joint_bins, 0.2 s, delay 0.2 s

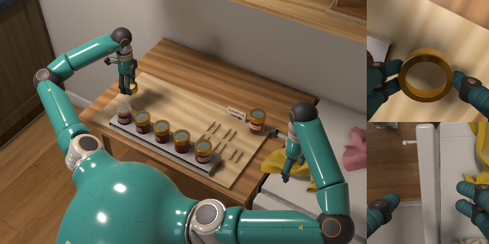R joints 132 103 -68 116 121 -111 49, 379 -336 213, 0 0 -100, 100 0 0, 63, tips 0 -41 146, 12 40 146, -12 40 147. L joints 101 93 -55 98 -79 101 53, 499 390 107, 2 1 -100, 94 35 2, 51, tips 0 33 145, 12 -34 146, -12 -35 146. Torso joints 364. Base. Camera -513 -597 1383, 55 40 -73, 56 -83 -4

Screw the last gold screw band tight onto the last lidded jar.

128 128 128 128 128 128 128 128 128 128 128 128 128 128 128 128 128 140 138 124 147 140 129 219 73 128 128 128 128 128 128 128 128 128 128 128 128 128
